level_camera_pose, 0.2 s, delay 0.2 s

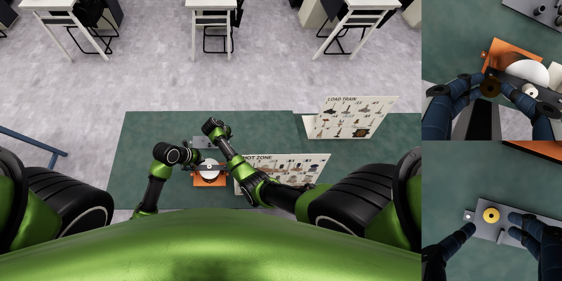R 69 898 397, 1 100 0, -93 0 -38, 46, tips 0 -32 146, 12 31 147, -12 31 147. L -83 751 208, 0 100 0, 96 0 29, 21, tips 0 19 145, 12 -18 147, -12 -19 146. Base. Head 0 66. Camera 968, 0 91 41, 100 0 0
R517724349501600500407500462046t500500500i500500500m500500500 L479688302500600500596500529021t500500500i500500500m500500500 B500500500 E500500

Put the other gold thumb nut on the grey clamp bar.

R518727349500600500407500462046 L479688302500600500596500529006t500487496i500512496m500511496
